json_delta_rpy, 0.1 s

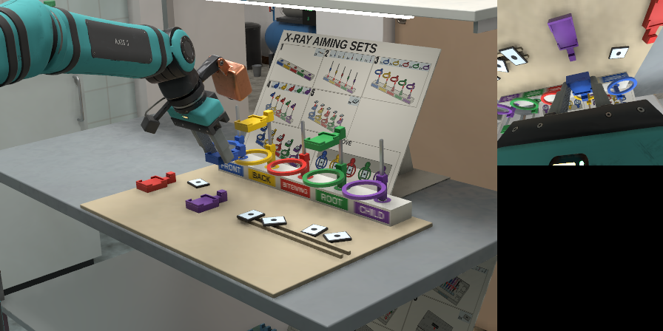R 538 440 99, 43 16 -89, -36 93 0, 38. Camera 92 -961 545, 32 90 -31, 94 -35 -4

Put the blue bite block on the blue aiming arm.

{"arm": {"position": {"x": 4.4, "y": 20.6, "z": 12.5}, "rotation": {"roll": 0.0, "pitch": -0.5, "yaw": -0.1}, "grip": 0.27}}
